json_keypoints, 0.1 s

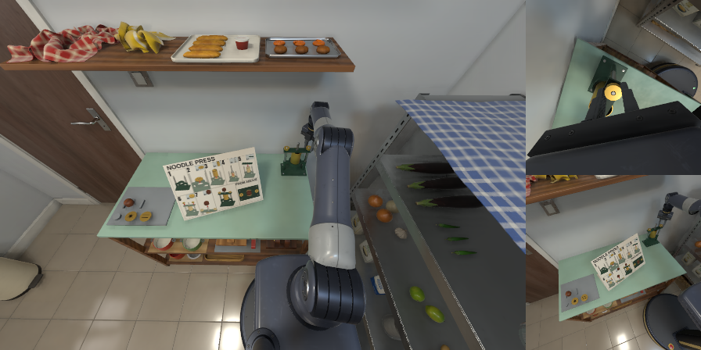R 727 -97 193, 1 0 -100, -73 -69 0, 29. Base. Head 0 52. Camera 17 153 849, 62 0 -79, 0 -100 0
{"arm": {"points": [726.1, -97.2, 312.8, 744.5, -80.6, 192.9, 709.0, -114.0, 192.8]}, "base": [0.0, 0.0, 0.000], "head": [0.001, 0.902]}

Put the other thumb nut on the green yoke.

{"arm": {"points": [726.0, -97.8, 311.1, 736.1, -93.7, 191.2, 717.3, -100.7, 191.1]}, "base": [0.0, -0.3, 0.000]}
